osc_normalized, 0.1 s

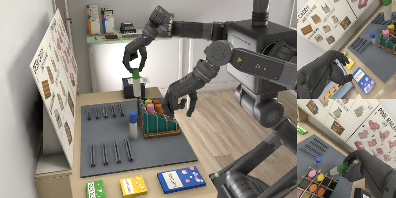R 535 -4 268, 1 0 -100, 100 0 1, 19, tips 14 31 124, 24 67 125, 6 62 124, -11 42 56, -22 42 51. L 451 339 240, 0 0 -100, -97 26 0, 36, tips 15 -21 125, 24 -72 125, 7 -72 126, -10 -40 66, -22 -39 59. Base. Camera 693 1106 676, -17 -88 -44, -98 19 -2

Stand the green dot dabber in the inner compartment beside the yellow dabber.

[-0.064, 0.000, -0.020, 0.000, 0.000, 0.000, 0.92, 0.000, 0.000, 0.000, 0.000, 0.000, 0.000, 0.000, 0.000, 0.000, 0.000, 0.000, 0.000, 0.000, 0.000, 0.000, 0.000, 0.000, 0.000, 0.000, 0.000, 0.000, 0.24, 0.000, 0.000, 0.000, 0.000, 0.000, 0.000, 0.000, 0.000, 0.000, 0.000, 0.000, 0.000, 0.000, 0.000, 0.000, 0.000, 0.000, 0.000]
